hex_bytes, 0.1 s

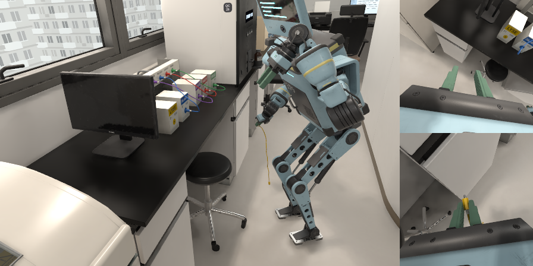R 366 900 1860, -32 79 52, 87 3 49, 13. L 214 337 1049, -61 79 0, 0 0 100, 38. Base. Camera 1504, -3 45 89, 100 6 0

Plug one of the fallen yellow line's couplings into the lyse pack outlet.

800800800800800800FF0800800800800800800A6C80C82E7FB
